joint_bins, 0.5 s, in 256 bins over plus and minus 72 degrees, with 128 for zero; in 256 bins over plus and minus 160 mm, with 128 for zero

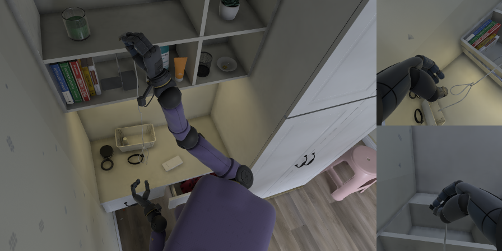R joints 119 -3 -13 56 -25 -30 27, 472 -166 1224, 92 -9 37, -37 4 93, 0, tips 17 36 104, 26 50 106, 7 50 106. L joints 20 7 -53 123 -27 -50 129, 418 -75 494, 40 -92 0, -92 -40 0, 19, tips 17 -23 106, 26 -58 106, 7 -58 106. Torso joints 565. Camera 118 291 1688, 18 -53 -83, -89 -44 9

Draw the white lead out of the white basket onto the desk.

128 128 128 128 128 128 128 0 128 128 128 128 128 128 128 128 128 134 125 125 114 134 133 125 62 128 128 128 128 128 128 128 128 128 128
